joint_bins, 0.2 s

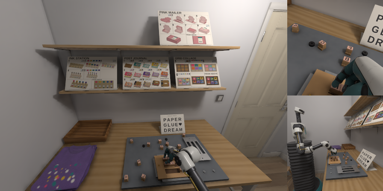R joints 3 27 106 35 -65 27, 480 -294 99, 7 40 -91, 98 -19 -1, 14, tips 15 27 125, 15 67 125, 7 43 74, -10 40 66, -22 39 59. Torso joints 456. Base. Camera 80 -24 757, 90 -24 -37, -26 -96 0

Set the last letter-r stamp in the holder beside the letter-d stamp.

128 129 127 129 129 128 36 128 128 128 128 128 128 128 128 128 128 128 128 128 128 128 128 127 113 140
